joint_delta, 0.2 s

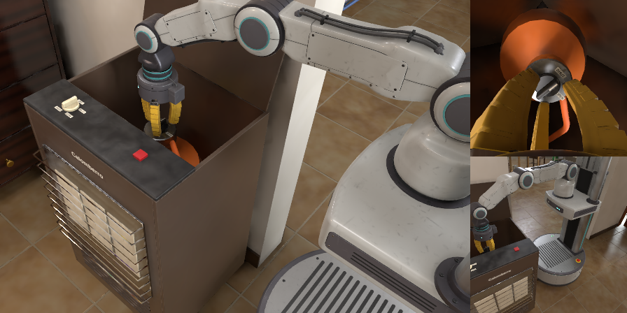R joints -8 85 37 58 -145, 637 80 652, 0 0 -100, -46 -89 0, 41. Torso joints 414. Camera 32 627 1376, 40 -58 -71, -77 -63 8

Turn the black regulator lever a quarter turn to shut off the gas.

R500431596460500514
